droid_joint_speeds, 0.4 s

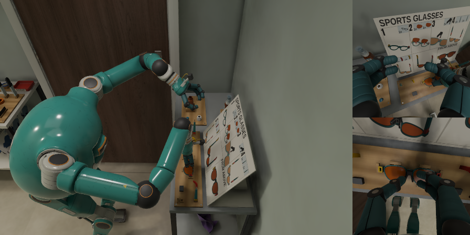R joints 102 39 -56 90 75 -99 152, 556 -30 48, 11 3 -99, 14 -99 -1, 22, tips 0 -20 146, 12 19 147, -12 19 147. L joints 104 68 -43 116 -116 79 -40, 608 117 269, 74 -28 -61, -36 -93 1, 51, tips 0 34 131, 12 -33 132, -12 -34 132. Torso joints 367. Camera 529 -755 1010, -2 72 -69, 100 1 -2

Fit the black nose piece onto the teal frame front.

[-0.01, 0.05, -0.04, -0.06, 0.00, 0.03, -0.07, 0.83, 0.000, 0.000, 0.000, 0.000, 0.000, 0.000, 0.000, 0.000, 0.000, 0.00, 0.00, 0.00, 0.00, 0.00, 0.00, 0.00, 0.60, 0.000, 0.000, 0.000, 0.000, 0.000, 0.000, 0.000, 0.000, 0.000, -0.001]
